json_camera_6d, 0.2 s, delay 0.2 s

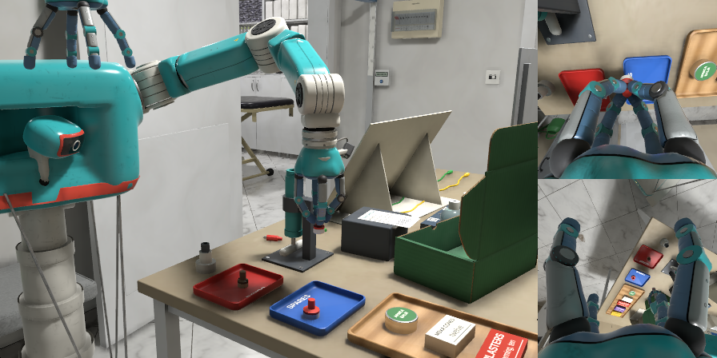R -281 -178 748, 0 97 23, 84 -13 53, 126, tips 0 -73 123, 72 0 123, 0 72 123, -72 0 123. L 89 66 879, 2 97 23, 100 -3 4, 6, tips 0 10 123, 11 0 123, 0 -10 123, -9 0 124. Camera 410, 0 -97 -23
{"right": {"position": [-0.281, -0.178, 0.748], "rotation": [-0.543, -0.195, 0.817, 0.840, -0.131, 0.527], "gripper": 0.126, "thumb": [0.000, -0.073, 0.123], "index": [0.072, 0.000, 0.123], "middle": [0.000, 0.072, 0.123], "ring": [-0.072, 0.000, 0.123]}, "left": {"position": [0.089, 0.066, 0.879], "rotation": [-0.050, -0.230, 0.972, 0.999, -0.030, 0.044], "gripper": 0.006, "thumb": [0.000, 0.010, 0.123], "index": [0.011, 0.000, 0.123], "middle": [0.000, -0.010, 0.123], "ring": [-0.009, 0.000, 0.124]}}

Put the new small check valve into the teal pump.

{"right": {"position": [-0.281, -0.178, 0.748], "rotation": [-0.543, -0.193, 0.817, 0.839, -0.131, 0.528], "gripper": 0.126, "thumb": [0.000, -0.073, 0.123], "index": [0.072, 0.000, 0.123], "middle": [0.000, 0.072, 0.123], "ring": [-0.072, 0.000, 0.123]}, "left": {"position": [0.073, -0.014, 0.925], "rotation": [-0.055, -0.232, 0.971, 0.998, -0.024, 0.050], "gripper": 0.000, "thumb": [0.000, -0.003, 0.115], "index": [-0.007, 0.000, 0.112], "middle": [0.000, 0.010, 0.111], "ring": [0.011, 0.000, 0.110]}}
